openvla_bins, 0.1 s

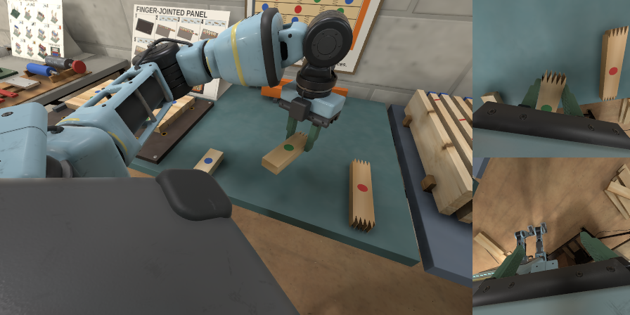R 308 233 -120, 0 72 69, 54 58 -60, 110. L 145 -39 471, 0 72 69, 69 50 -52, 39. Base. Head 57 44. Camera 1243, 0 -72 -69

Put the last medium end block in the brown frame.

128 128 128 128 128 128 255 107 124 133 128 136 134 77 128 128 128 128 128
